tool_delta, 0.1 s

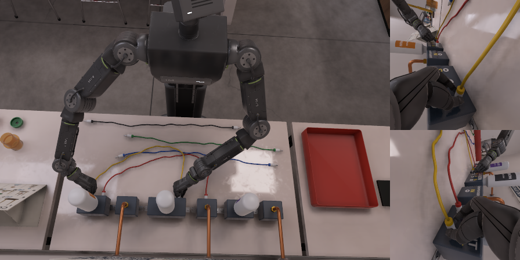R -407 1340 246, -2 80 -60, 100 0 -4, 4, tips 13 27 104, 13 49 105, 6 38 53, -8 36 47, -19 35 43. L 8 1340 238, 1 80 -60, 100 0 1, 1, tips 14 -31 105, 13 -53 106, 6 -37 53, -8 -36 47, -19 -35 43. Base. Camera 1381, 5 92 39, 100 -6 0

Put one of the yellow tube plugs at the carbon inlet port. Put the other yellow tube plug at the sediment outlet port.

R493501505500500500496t502525489i505476488m500500500r500500500l500500500 L494501505500500500499t503472486i506528487m500500500r500500500l500500500 B500500500
